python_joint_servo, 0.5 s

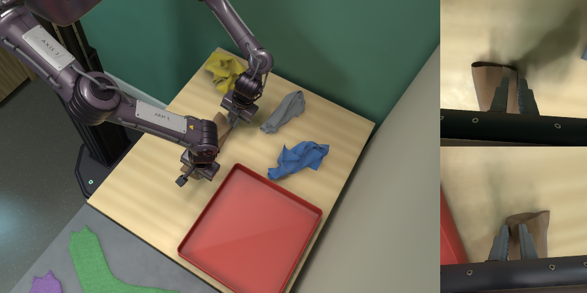R joints 59 6 -108 38 -57 5 36, 482 -89 834, -15 9 -99, -99 0 15, 14. L joints 37 11 -42 40 -66 -46 -2, 475 131 835, -15 -9 -98, 99 0 -15, 14. Torso joints 947. Base. Camera 799 -510 1957, -24 42 -88, 85 53 2
right.servo_j([1.032, 0.100, -1.885, 0.662, -0.996, 0.089, 0.631])
right.gripper.move(0.014)
left.servo_j([0.639, 0.198, -0.740, 0.691, -1.156, -0.796, -0.042])
left.gripper.move(0.014)
torso.move(0.947)
base.move(0.000, 0.000, 0.000)

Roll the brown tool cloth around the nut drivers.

right.servo_j([1.031, 0.070, -1.895, 0.608, -0.988, 0.101, 0.616])
right.gripper.move(0.029)
left.servo_j([0.651, 0.193, -0.745, 0.669, -1.126, -0.781, -0.071])
left.gripper.move(0.030)
